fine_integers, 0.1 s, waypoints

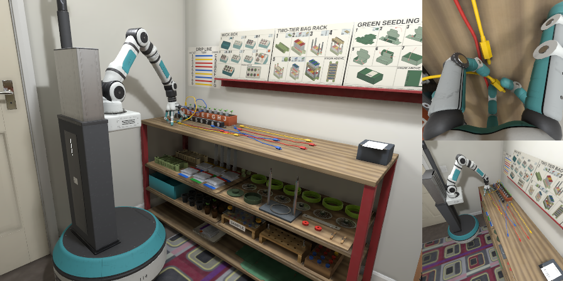R 575 114 782, 7 -9 -99, -38 92 -11, 30, tips 0 -22 132, 111 -36 131, 14 18 133, -14 19 133, -113 -37 129. Base. Camera -622 -1312 1173, 71 65 -27, 68 -74 2
57515,11378,78194,-6007,30256,-1640,2951,0,-2210,13226,11112,-3591,13090,1394,1822,13257,-1389,1861,13305,-11256,-3703,12933,0,0,0

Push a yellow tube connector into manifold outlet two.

57473,11336,78120,-6008,30257,-1671,2333,0,-1870,13026,11150,-3657,13001,1132,1468,13066,-1087,1470,13053,-11251,-3708,12945,4,21,-3
